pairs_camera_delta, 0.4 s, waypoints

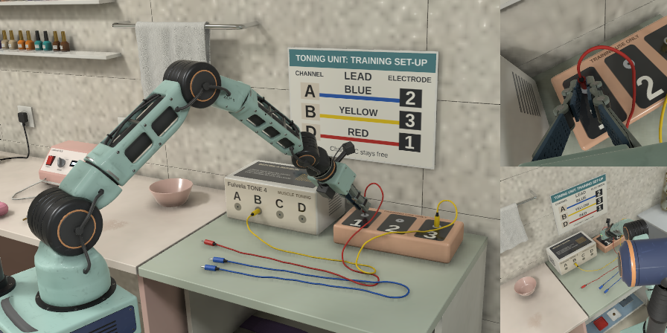R 290 98 1671, 59 48 65, 67 16 -72, 11. Camera 728, -6 -95 -31

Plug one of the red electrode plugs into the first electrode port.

position x=-1 y=+8 z=+2 rotation rx=-0.2 ry=-0.2 rz=+0.3 grip=-11
